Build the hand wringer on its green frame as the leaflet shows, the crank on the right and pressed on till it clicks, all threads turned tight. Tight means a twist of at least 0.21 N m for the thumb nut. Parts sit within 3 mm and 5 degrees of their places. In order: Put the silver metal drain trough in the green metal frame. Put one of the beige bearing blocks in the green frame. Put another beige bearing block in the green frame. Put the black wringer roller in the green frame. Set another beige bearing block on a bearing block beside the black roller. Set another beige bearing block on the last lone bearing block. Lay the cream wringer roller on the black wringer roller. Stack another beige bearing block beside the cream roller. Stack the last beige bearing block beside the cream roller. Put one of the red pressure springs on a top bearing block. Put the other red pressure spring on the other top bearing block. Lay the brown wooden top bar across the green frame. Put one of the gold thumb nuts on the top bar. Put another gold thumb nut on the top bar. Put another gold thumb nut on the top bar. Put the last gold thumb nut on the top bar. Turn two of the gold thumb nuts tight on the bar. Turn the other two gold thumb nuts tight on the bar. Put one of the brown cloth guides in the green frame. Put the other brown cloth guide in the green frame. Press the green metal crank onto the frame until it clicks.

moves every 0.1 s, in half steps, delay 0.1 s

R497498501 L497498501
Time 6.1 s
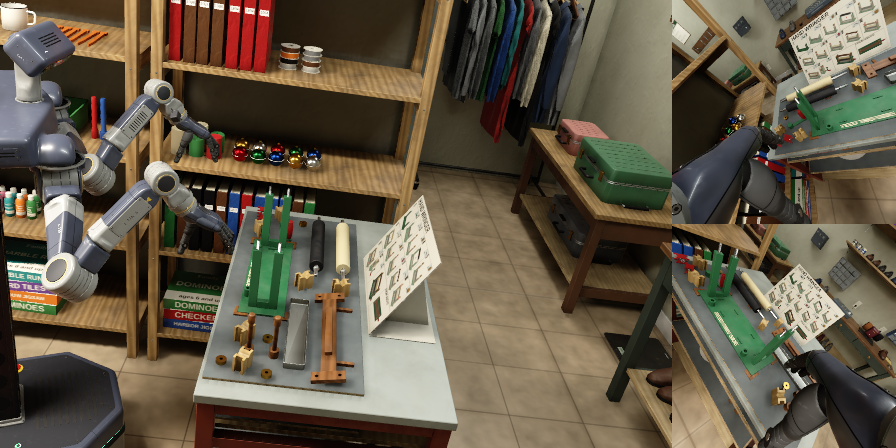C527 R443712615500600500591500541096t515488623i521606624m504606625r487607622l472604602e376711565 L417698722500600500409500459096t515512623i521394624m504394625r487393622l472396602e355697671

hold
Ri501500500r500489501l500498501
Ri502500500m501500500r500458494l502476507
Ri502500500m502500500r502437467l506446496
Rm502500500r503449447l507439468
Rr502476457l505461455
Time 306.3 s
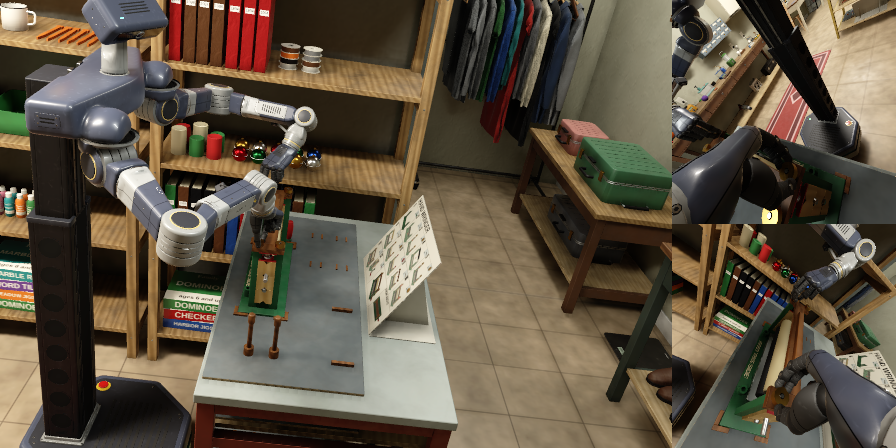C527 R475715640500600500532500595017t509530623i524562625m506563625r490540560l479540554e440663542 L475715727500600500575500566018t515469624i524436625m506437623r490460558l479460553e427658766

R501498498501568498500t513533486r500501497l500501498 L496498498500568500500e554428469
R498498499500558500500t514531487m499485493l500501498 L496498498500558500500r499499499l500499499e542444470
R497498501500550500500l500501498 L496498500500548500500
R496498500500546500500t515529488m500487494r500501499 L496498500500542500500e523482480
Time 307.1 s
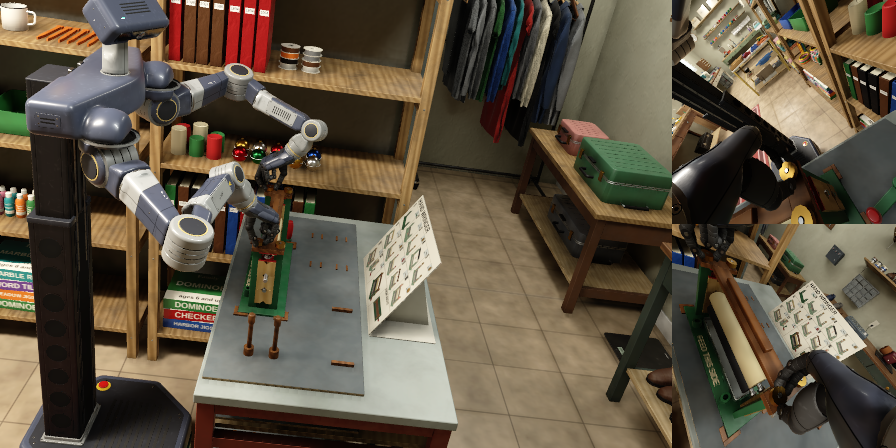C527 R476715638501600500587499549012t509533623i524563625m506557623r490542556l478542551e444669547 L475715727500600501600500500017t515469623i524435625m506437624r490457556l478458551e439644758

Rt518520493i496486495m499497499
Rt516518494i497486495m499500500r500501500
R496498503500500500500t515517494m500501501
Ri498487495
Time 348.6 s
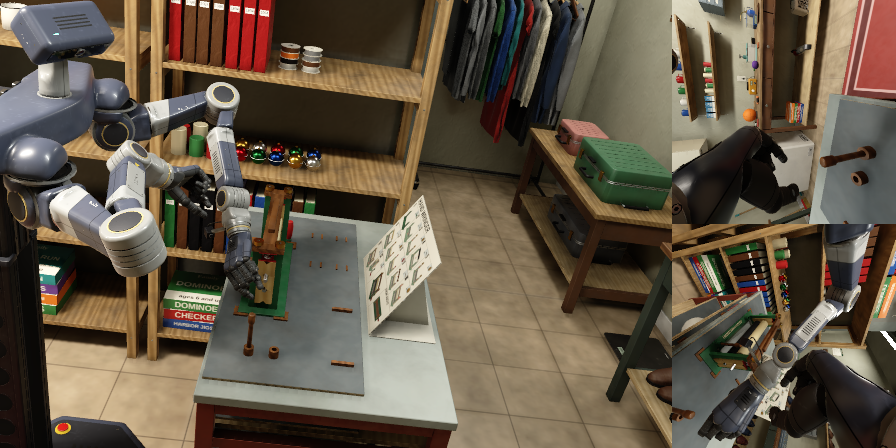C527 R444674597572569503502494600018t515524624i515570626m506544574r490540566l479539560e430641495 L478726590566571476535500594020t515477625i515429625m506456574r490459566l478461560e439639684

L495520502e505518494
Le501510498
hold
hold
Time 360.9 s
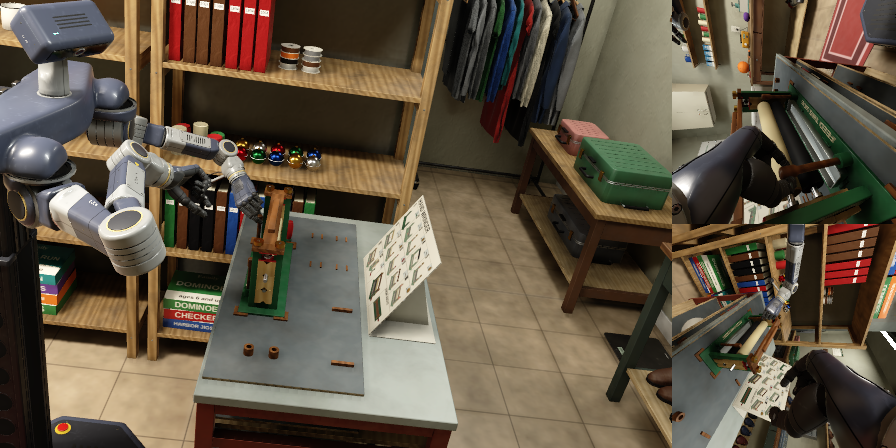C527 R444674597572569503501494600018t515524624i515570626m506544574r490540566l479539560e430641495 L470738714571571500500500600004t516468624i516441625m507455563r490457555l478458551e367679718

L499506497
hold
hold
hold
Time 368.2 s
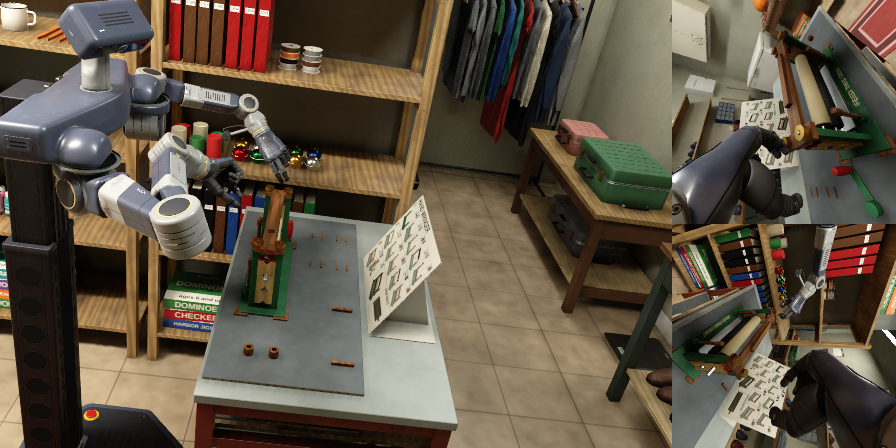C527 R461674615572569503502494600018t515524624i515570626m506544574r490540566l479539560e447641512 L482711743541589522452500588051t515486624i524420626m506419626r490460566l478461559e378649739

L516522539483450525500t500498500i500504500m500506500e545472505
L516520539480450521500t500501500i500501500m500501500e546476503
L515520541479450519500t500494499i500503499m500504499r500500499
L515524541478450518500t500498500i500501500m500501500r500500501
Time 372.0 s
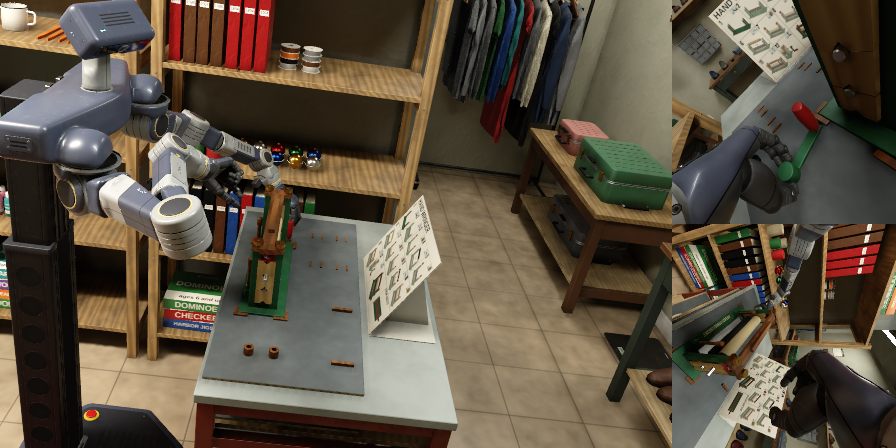C527 R461674615572569503501494600018t515524624i515570626m506544574r490540566l479539560e447641512 L489766763500600500403500525026t515475624i524434625m506434625r490460566l478461559e409678733

Lt500496500i500505500m500505500
Lt500501500i500501500m500501500
Lt501490498i499505498m500504498r500500498
Lt502479494i498510497m499508496r500500497l500500497
L498494499t503472490i498514495m499512494l501500497
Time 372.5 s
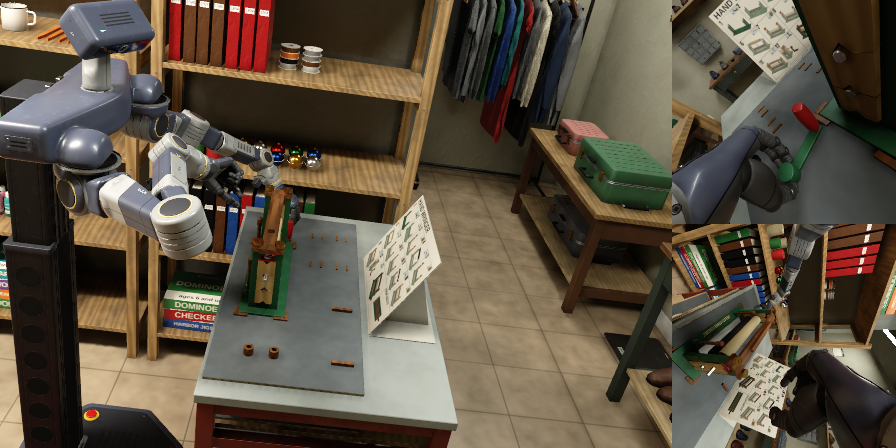C527 R461674615572569503501494600018t515524624i515570626m506544574r490540566l479539560e447641512 L489766763500600500403500525020t516473624i524437625m506438625r490460565l478460559e409678733

L499476497r500500497
L499456497t502474490i497517494m500513494r500500497l501499498
L496442498t502475491i497517494m500513495l501500498
L496430498r500500497l500500498e479450519
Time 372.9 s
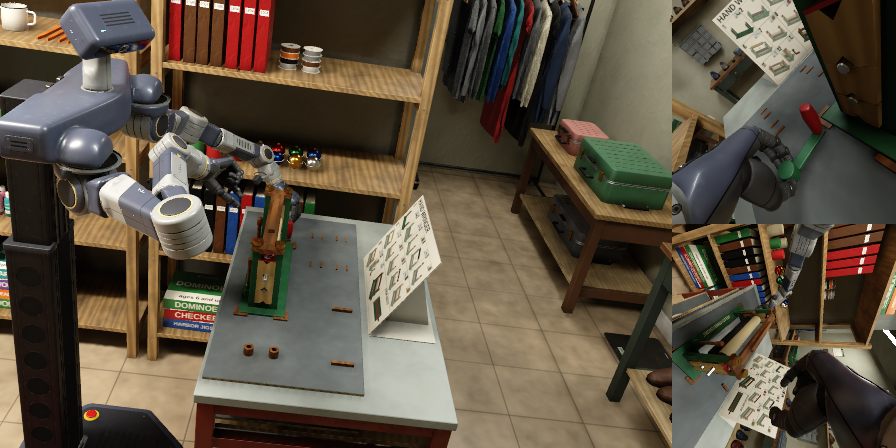C527 R461674615572569503501494600018t515524624i515570626m506544574r490540566l479539560e447641512 L489760763500600500403500525018t516470623i524436626m506438624r490460562l479460556e405673736

L497416496l500500498e481440520
L499402497r500500497l500500498e483436516
L499390497e479432512
L499382497r500499498l500499498e482428509
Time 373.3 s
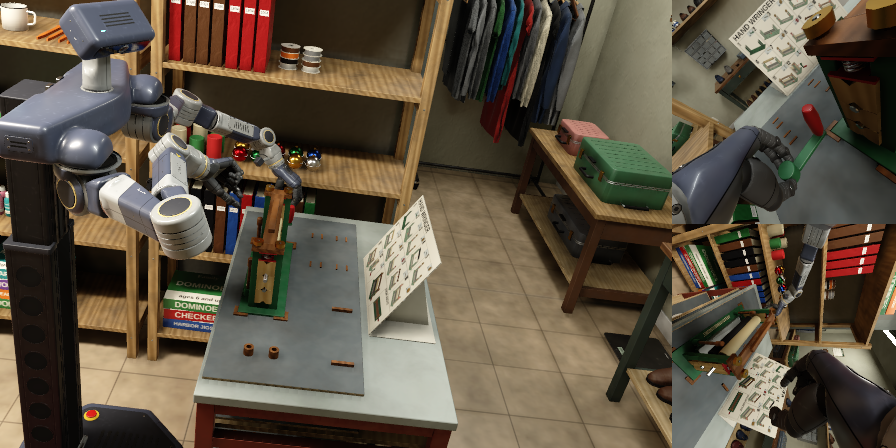C527 R461674615572569503502494600018t515524624i515570626m506544574r490540566l479539560e447641512 L489740763500600501403500525018t515470624i525437626m506438625r490460559l479460553e400658740

L497378496e485426504
L496380498e489426499
L497394496r499499499l500499499e493442496
L499412497e494458495
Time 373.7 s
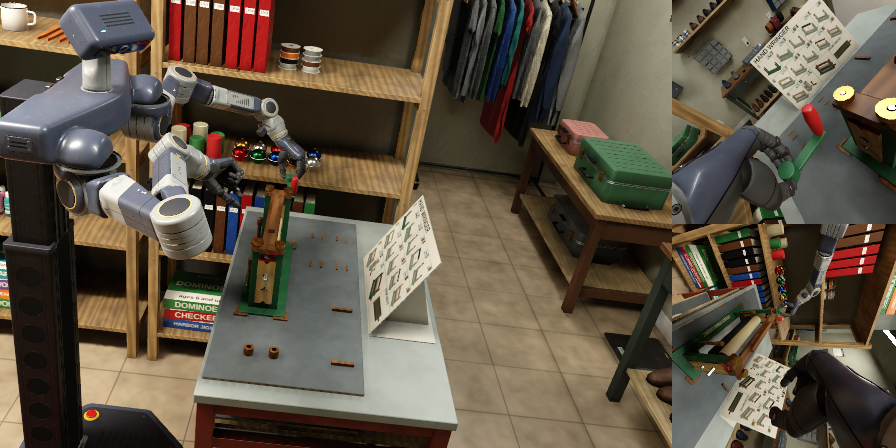C527 R461674615572569503502494600018t515524624i515570626m506544574r490540566l479539560e447641512 L489714763500600501403500525018t515470624i525437626m506438625r491459557l478459551e396642740

L498436499e500470496
L498456499r500498499e502480496
L497478496e501492498
L497492496e503498499
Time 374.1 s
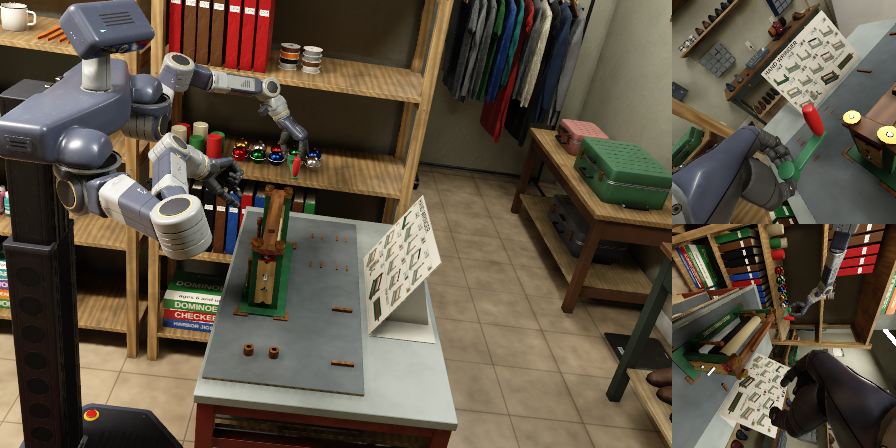C527 R461674615572569503501494600018t515524624i515570626m506544574r490540566l479539560e447641512 L489702763500600500403500525018t515470624i525437626m506438625r490458556l478458551e396637739

Le504500500
hold
B500500499
B499500491
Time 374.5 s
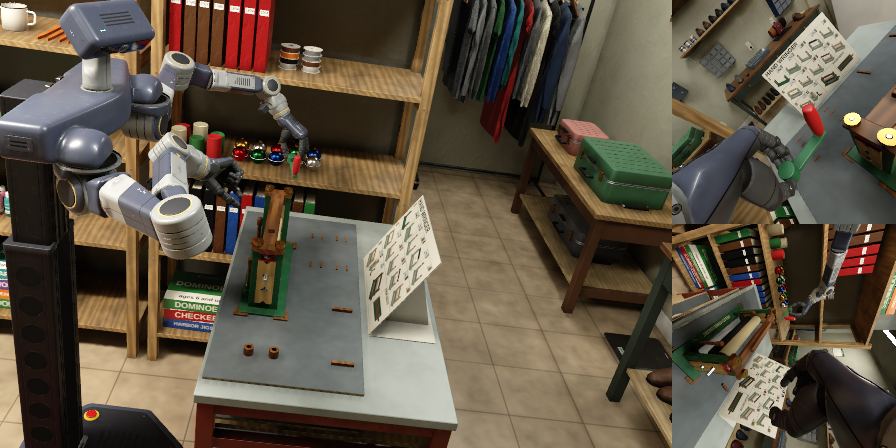C527 R461674615572569503501494600018t515524624i515570626m506544574r490540566l479539560e447641512 L489702763500600500403500525018t515470624i525437626m506438625r490457556l478458551e396637739

B496499477
B494499461
B492499448
B490498439
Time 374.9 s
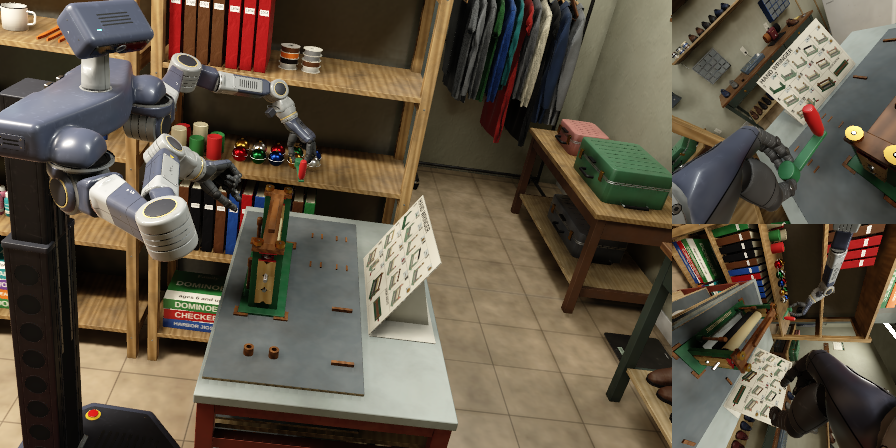C527 R459674607572569496510494599018t515524624i515570626m506544574r490540566l479539560e432641504 L500702752500600500406500533018t515470624i525437626m506438625r490457556l478458551e407637735

B489498434
B490498434
B491498439
B492498449
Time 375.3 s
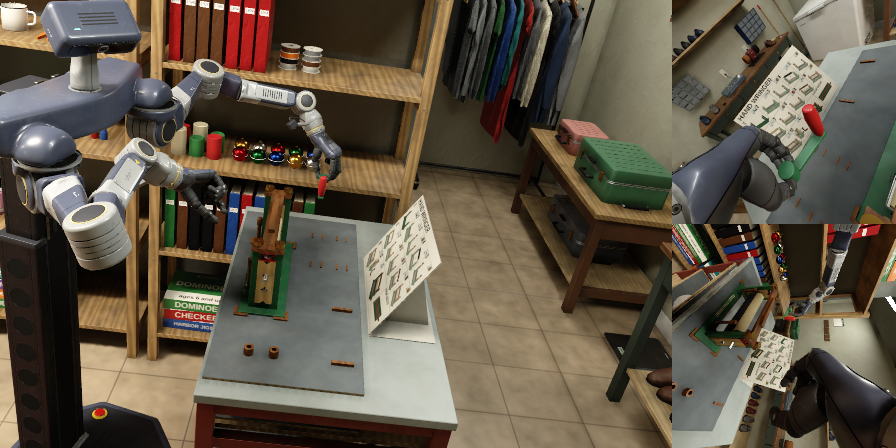C527 R451674588570569482530494595018t515524624i515570626m506544574r490540566l479539560e405641493 L520702722500600500414500552018t515470624i525437626m506438625r490457556l478458551e426637725

B493499461
B496499476
L497496501498500499500
Li496518493
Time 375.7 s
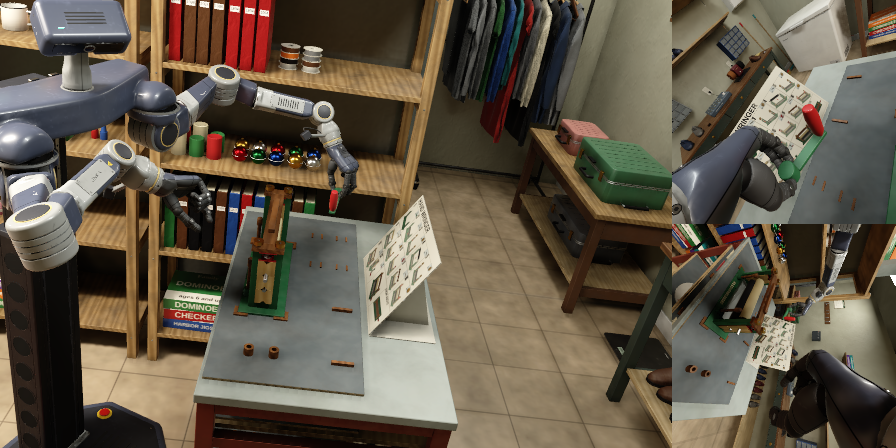C527 R445674580568569475540494592018t515524624i515570626m506544574r490540566l479539560e393641491 L528702705500600500420500560018t515470624i525437626m506438625r490457556l478458551e433637719

L498498499
hold
hold
hold
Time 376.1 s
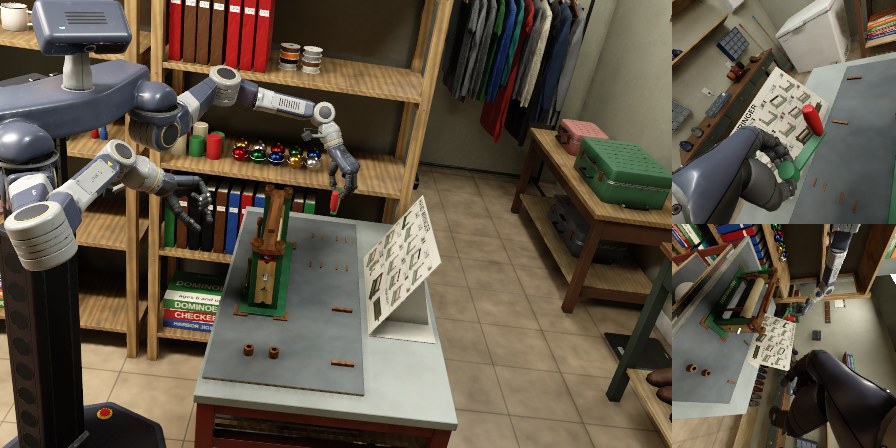C527 R446674580568569475539494592018t515524624i515570626m506544574r490540566l479539560e393641491 L528702706500600500420500560018t515471624i524437626m506438625r490457556l478458551e433637720

hold
hold
hold
L489498486500510500500
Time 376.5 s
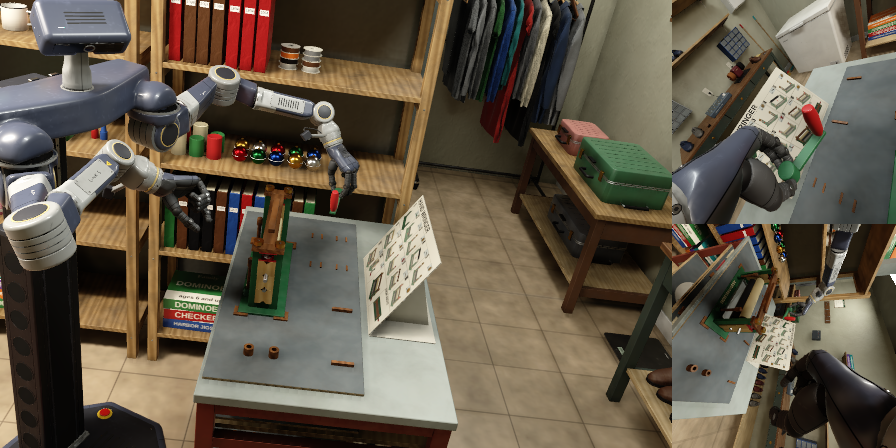C527 R446674580568569475539494592018t515524624i515570626m506544574r490540566l479539560e394641491 L528702706500600500420500560018t515471624i524437626m506438625r490457556l478458551e433637720

L479498471500522500500
L468498457498534499500
L460498446498544499500e502508501
L454500436500552500500e505504498
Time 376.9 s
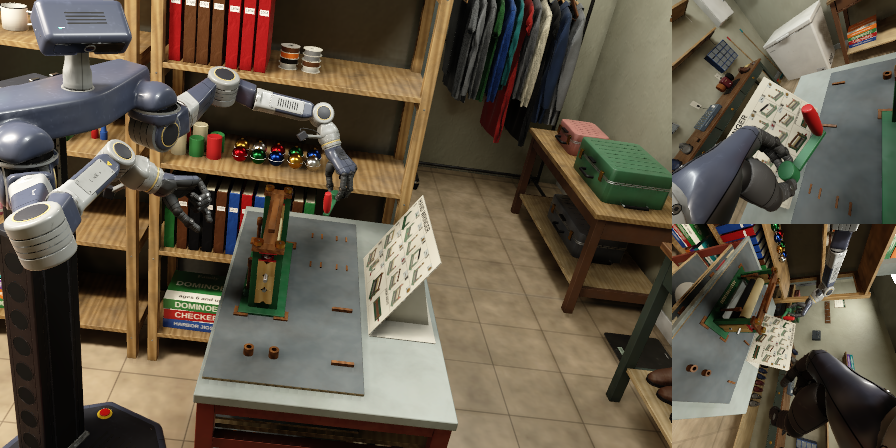C527 R446674580568569475539494592018t515524624i515570626m506544574r490540566l479539560e393641491 L522703697500600500437500578018t515471624i524437626m506438625r490457556l478458551e432639720

L453500429500558500500e511510496
L452502427500558500500e519510494
L451502428499558502500e521506490
L451502428499558502500e524504488
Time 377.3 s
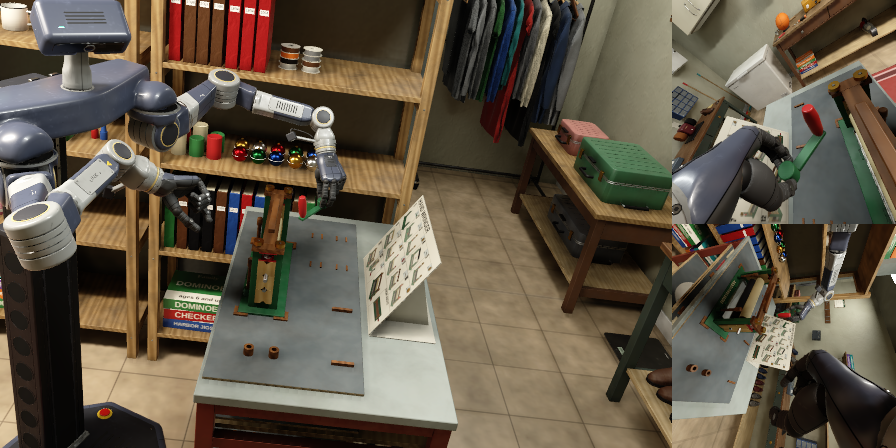C527 R446674580568569475539494592018t515524624i515570626m506544574r490540566l479539560e394641491 L513703683501600500472500596018t515471624i524437626m506438625r490457556l478458551e435640719

L449500427499558502500e527506487
L449500427499558502500e530506484
L451502428500558500500e531508482
L451502428500558500500e536504478
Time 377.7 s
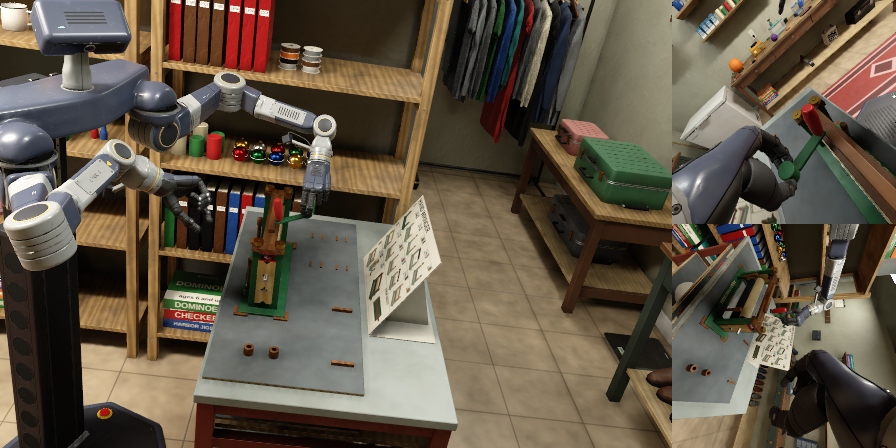C527 R446674580568569475539494592018t515524624i515570626m506544574r490540566l479539560e394641491 L501704665501600500523500597018t515471624i524437626m506438625r490457556l478458551e440641716

L451502428499558502500e541500471
L450500430499558502500e546502467
L450500430499558502500e545502464
L451502428500558500500e547502459
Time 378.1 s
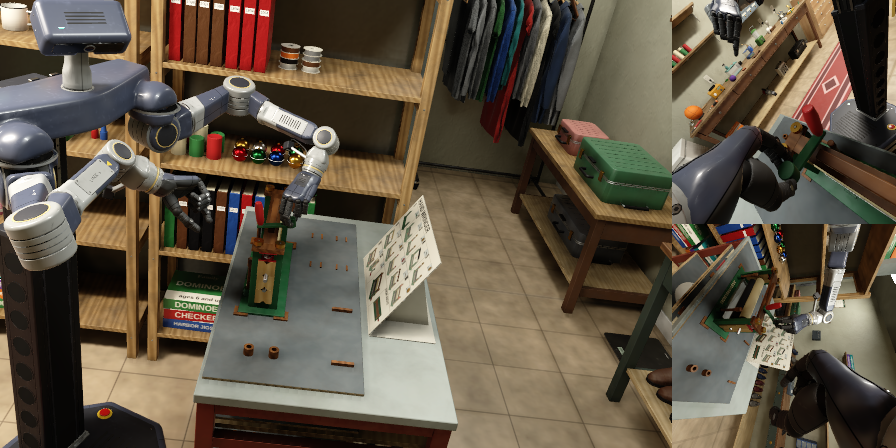C527 R446674580568569475539494592018t515524624i515570626m506544574r490540566l479539560e394641491 L492705652500600500559500581018t515471624i524437626m506438625r490457556l478458551e449641710

L449502427500558500500e547504456
L449500427500558500500e551506447
L451502428500558500500e553506439
L451502428499558502500e551502434
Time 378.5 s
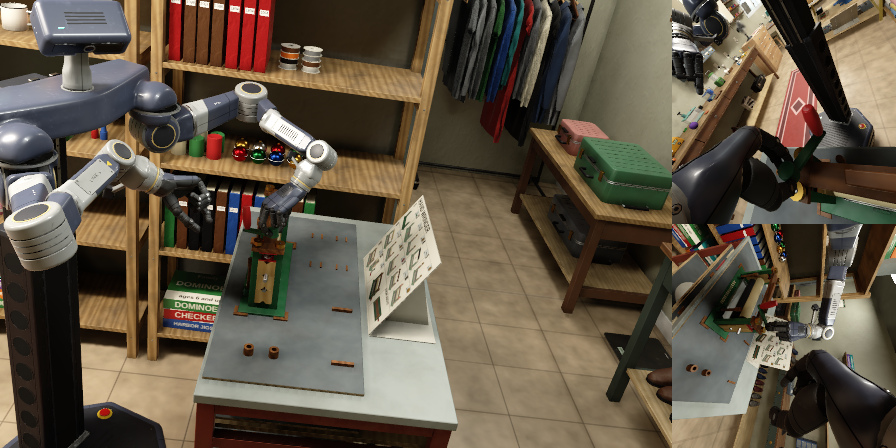C527 R446674580568569475540494592018t515524624i515570626m506544574r490540566l479539560e394640491 L480706634501600500591499541018t515471624i524437626m506438625r490457556l478458551e459642699

L450502430501556503500e551504425
L450500430502556501500e547504420
L451502428500558500500e542506416
L450504430500558500500e538506407
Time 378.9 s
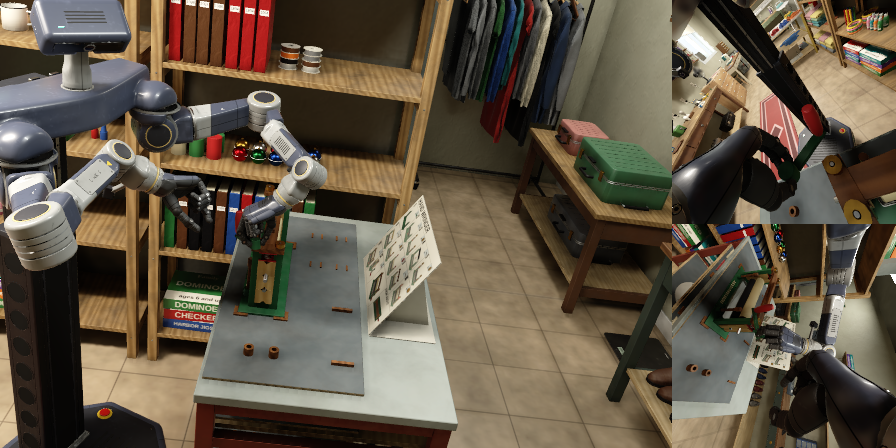C527 R446674580568569475540494592018t515524624i515570626m506544574r490540566l479539560e394640491 L471707620500600500600500503018t515471624i524437626m506438625r490457556l478458551e469642682

L452510431500556500500e532506400
L457528438500550500500
L462552447500544500500
L472584461500532500500e512548428
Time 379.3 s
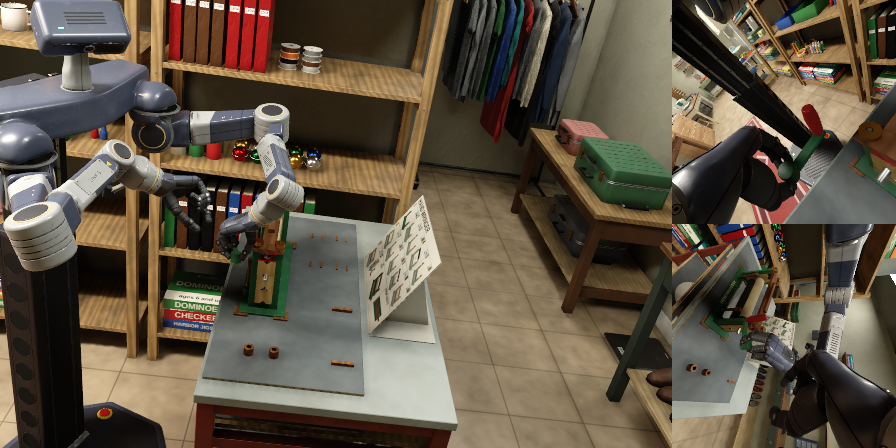C527 R445674579568569475540494592018t515524624i515570626m506544574r490540566l479539560e394640491 L462712605500600500593500463018t515471624i524437626m506438625r490457556l478458551e475647662

L481608475500520500500e505554442
L489620490500510500500e499562462
L496618500e495568475
L499602502e492560480
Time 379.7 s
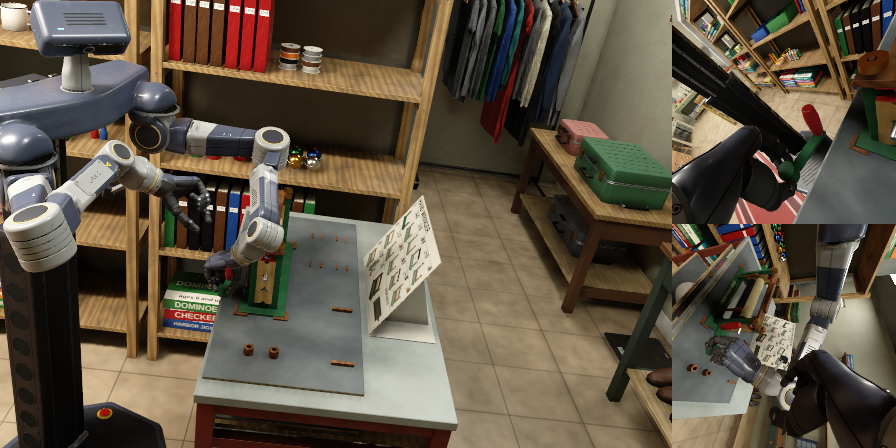C527 R446674579568569475540494592018t515524624i515570626m506544574r490540566l479539560e394640491 L458737600499600500587501450018t515471624i524437626m506438625r490457556l478458551e475661653

L499586502e491548482
L497566501
L497548501t502476491m500512495
L499538502
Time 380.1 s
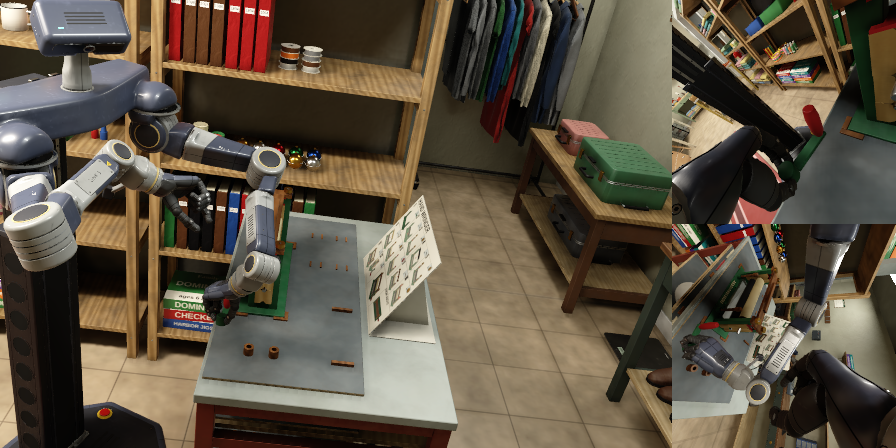C527 R445674579568569475539494592018t515524624i515570626m506544574r490540566l479539560e394640491 L458756600499600500587501450018t515471624i524437626m506438625r490457556l478458551e473670650

L499530502
L497516501
hold
hold
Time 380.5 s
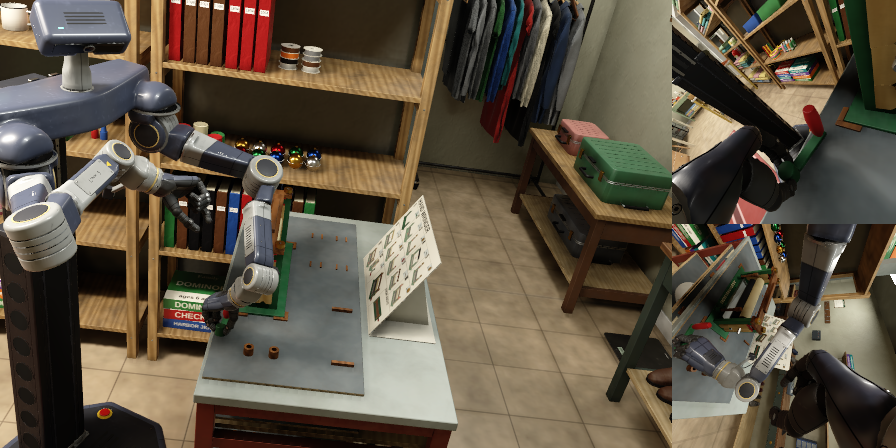C527 R445674579568569475539494592018t515524624i515570626m506544574r490540566l479539560e394640491 L458761600500600500587500450018t515471624i524437626m506438625r490457556l478458551e472673649

L499496502501502498500
hold
hold
hold
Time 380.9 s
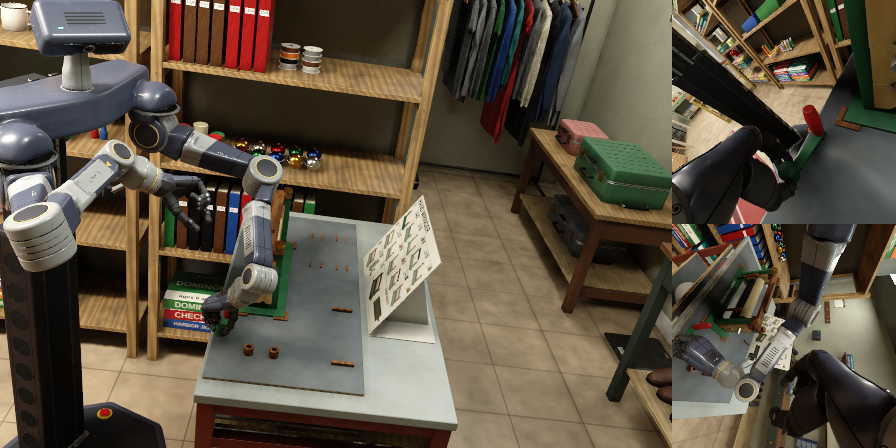C527 R445674579568569475539494592018t515524624i515570626m506544574r490540566l479539560e394640491 L458761600500600500586500450018t515471624i524437626m506438625r490457556l478458551e472673649

hold
hold
L499500502
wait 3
L497498501502498501500
L497500501504498500500
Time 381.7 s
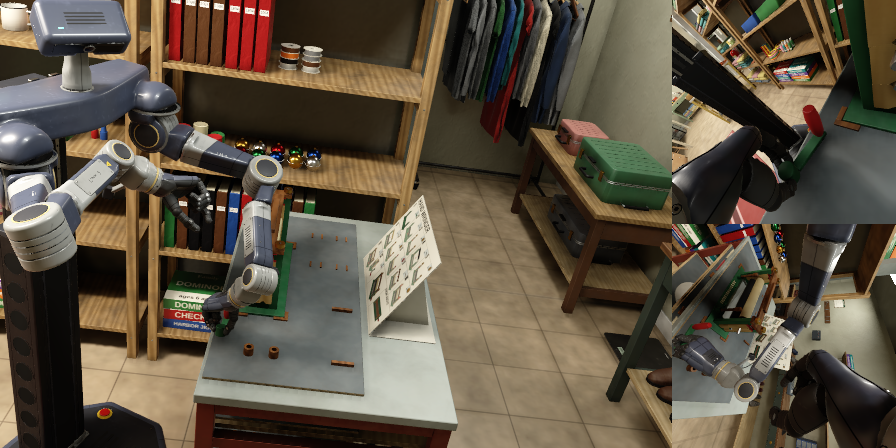C527 R445674579568569475539494592018t515524624i515570626m506544574r490540566l479539560e394640491 L458761600500600500587500450018t515471624i524437626m506438625r490457556l478458551e472673648

hold
L497500501505498498500
L497500501505498498500
L497500501504500500500
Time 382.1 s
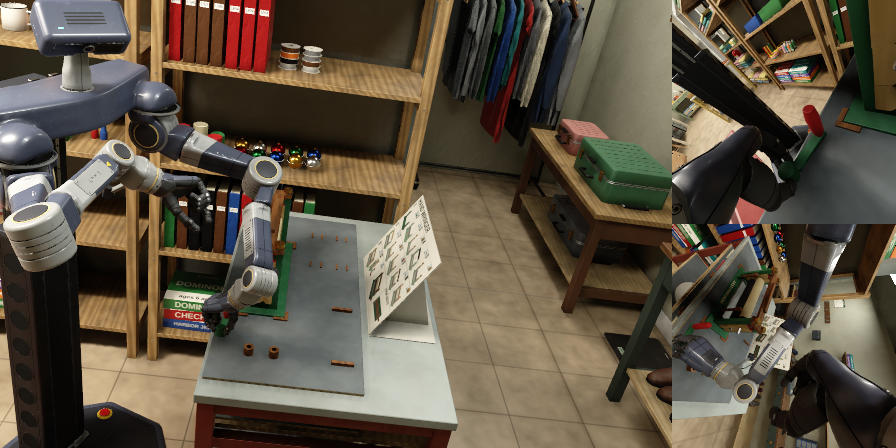C527 R445674579568569475539494592018t515524624i515570626m506544574r490540566l479539560e394640491 L458762601501600504587501451018t515471624i524437626m506438625r490457556l478458551e472673647

L498500499504498500500
L498502499505498498500e499498484
L497502501505498498500e499498484
L497500501506498501500
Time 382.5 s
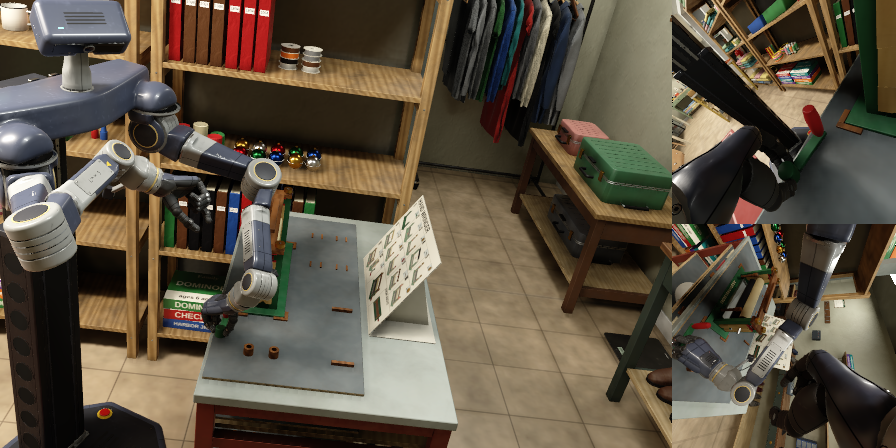C527 R445674579568569475539494592018t515524624i515570626m506544574r490540566l479539560e394640491 L458762600501600507588503452018t515471624i524437626m506438625r490457556l478458551e472673644

L497500501506498501500
hold
L497500501504500500500
L498500499505498498500i497519492
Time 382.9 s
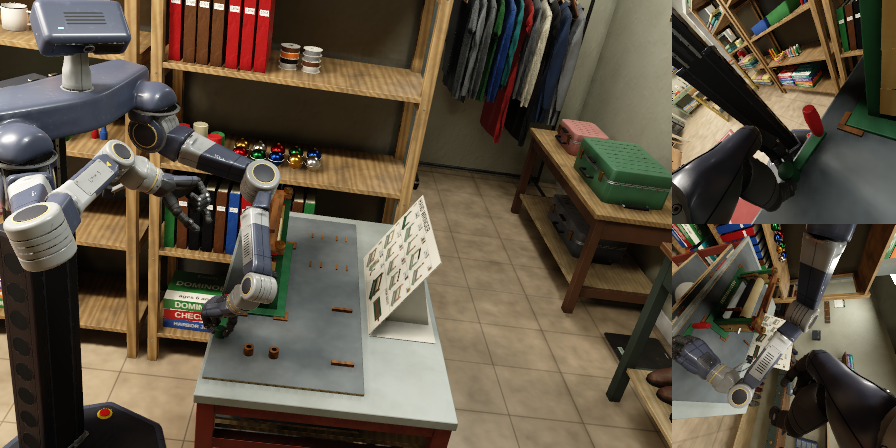C527 R445674579568569475539494592018t515524624i515570626m506544574r490540566l479539560e394640491 L458763600500599510588504453018t515471624i524437626m506438625r490457556l478458551e471674642

L498500499505498498500
L499502502504498500500
L497502501504498500500
L498500499505500498500
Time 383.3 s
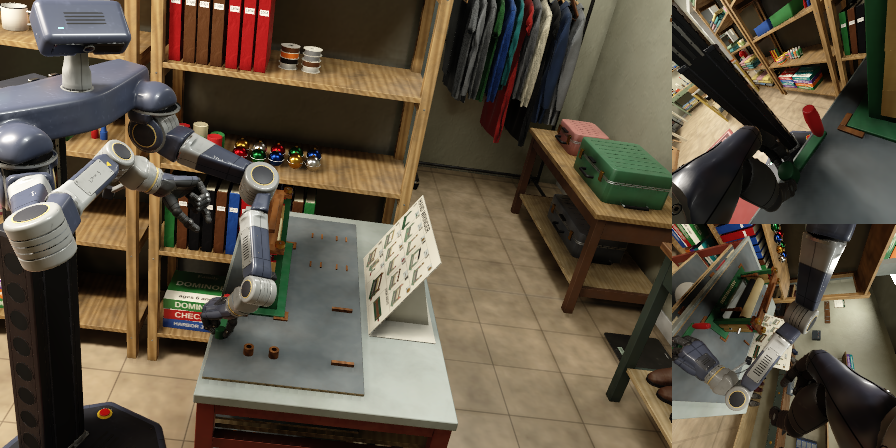C527 R445674579568569475539494592018t515524624i515570626m506544574r490540566l479539560e394640491 L458764600500599514589506455018t514471624i524437625m506438625r490457556l478458551e471675641

L498500499505500498500
L499502502504498500500
L499504502504498500500
L497506501
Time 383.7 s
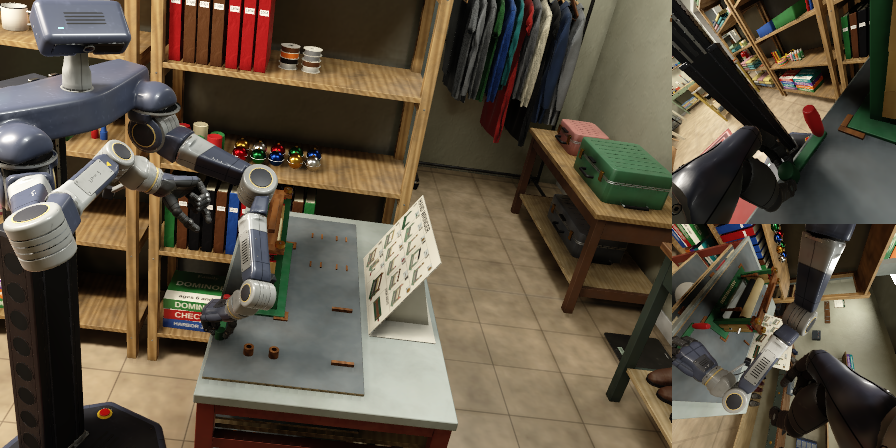C527 R445674579568569475539494592018t515524624i515570626m506544574r490540566l479539560e394640491 L458764600501599517589507456018t514471624i524438625m506438625r490457556l478458551e470676638

L497506501
hold
hold
hold
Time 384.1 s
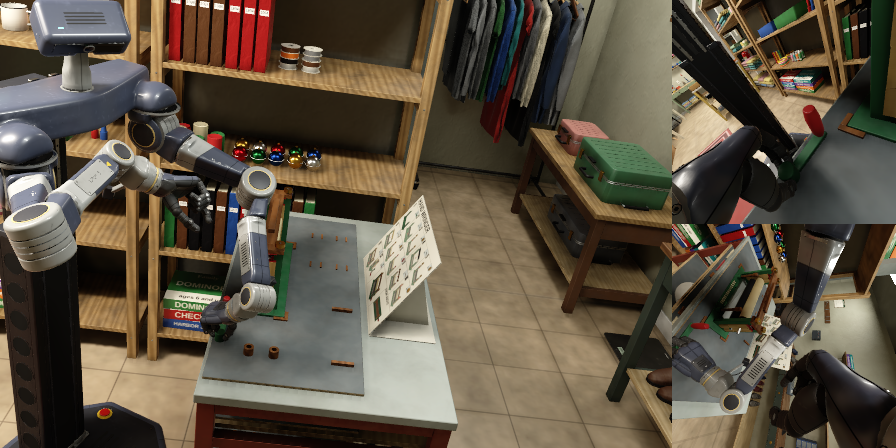C527 R445674579568569475539494592019t515524624i515570626m506544574r490540566l479539560e394640491 L458765600501598518589507456018t514471624i524438625m506438625r490457556l478458551e469677638

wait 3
Rt500499500i500502500m500500501
Rt499491502i501511502m499501512
Rt499479502i503522502m498510532
Rt500470499i507529499m498539546
Rt501473497i506524497m501559537
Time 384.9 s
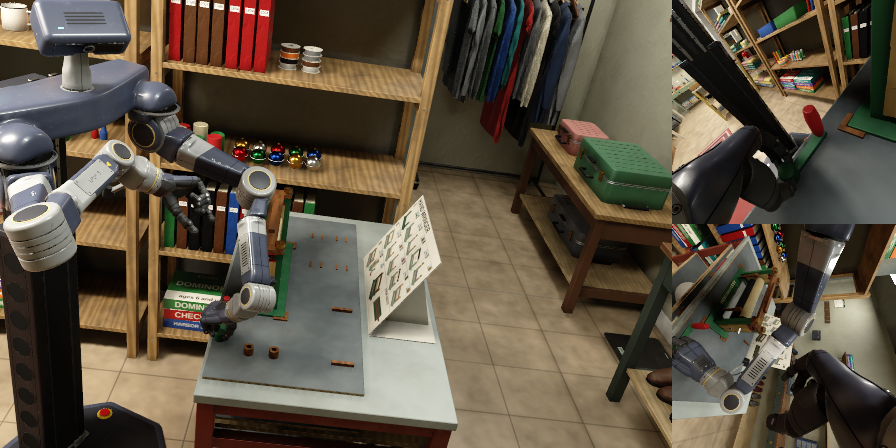C527 R445674579568569475539494592054t515505626i518592628m504554608r490540566l479539560e394640491 L458765600501598518589507456018t514471624i524438625m506438625r490457556l478458551e469676638

Ri505514497m502546518
Rm502527502
Rm501510499
Lt504475492m500511496
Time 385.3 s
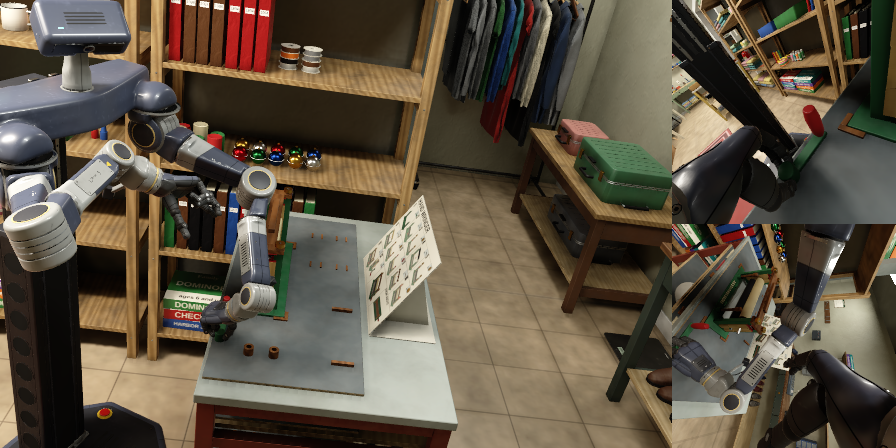C527 R445674579568569475539494592096t515488623i523606624m506604625r490540566l479539560e394640491 L458765600501598518589507456018t514471624i524438625m506438625r490457556l478458551e469676638

L499500502500500500500t502487497i498510497m500506498
Lt499500500i500501500m500501500
Lt500501500i500498500m500498500
Lt500502500i500497500m500497500
